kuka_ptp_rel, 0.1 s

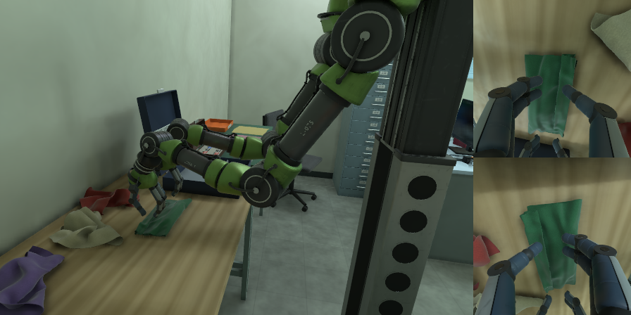R joints -13 22 83 -5 -73 -166, 623 -96 886, -14 5 -99, -99 0 14, 30, tips 0 -24 145, 12 23 147, -12 23 147. L joints -17 23 81 -8 -72 -161, 622 58 885, -14 -5 -99, 99 0 -14, 30, tips 0 24 145, 12 -23 147, -12 -23 147. Torso joints 663. Base. Camera 219 847 1356, 15 -94 -31, -98 -18 5

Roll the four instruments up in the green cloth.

R: PTP_REL {A1 -0.41, A2 -1.32, A3 2.40, A4 -0.12, A5 -0.12, A6 0.41}
R: GRIP(29.5)
L: PTP_REL {A1 -0.49, A2 -1.25, A3 2.39, A4 -0.21, A5 -0.16, A6 0.49}
L: GRIP(29.6)
